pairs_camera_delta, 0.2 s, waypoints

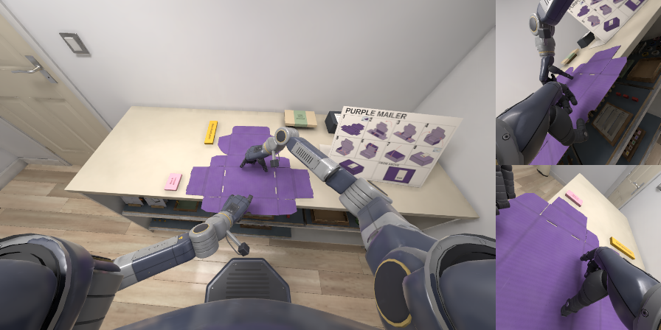R 26 13 767, 0 59 81, -98 -16 12, 72, tips 15 -12 123, 16 105 124, 6 44 75, -10 40 66, -21 39 60. L -11 176 652, 18 32 93, -50 84 -20, 18, tips 17 -24 106, 17 -70 108, 6 -44 75, -10 -40 66, -22 -40 59. Base. Head 0 54. Camera 654, 0 -59 -81

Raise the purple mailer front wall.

R: position x=-2 y=+12 z=+17 rotation rx=+0.2 ry=-0.1 rz=+0.2 grip=+1 thumb thumb_x=+0 thumb_y=+0 thumb_z=+0 index index_x=+0 index_y=+0 index_z=+0 middle middle_x=+0 middle_y=+0 middle_z=+0 ring ring_x=+0 ring_y=+0 ring_z=+0 little little_x=+0 little_y=-1 little_z=+1 | L: position x=+2 y=+1 z=+0 rotation rx=+0.3 ry=+0.0 rz=-0.1 grip=-1 thumb thumb_x=+1 thumb_y=+0 thumb_z=+0 index index_x=+0 index_y=+1 index_z=+0 middle middle_x=+0 middle_y=+0 middle_z=+0 ring ring_x=-1 ring_y=+0 ring_z=+0 little little_x=+0 little_y=+0 little_z=+0 | base forward=+0 left=+0 turn_left=+0.0 | head pan=+0.0 tilt=-0.1
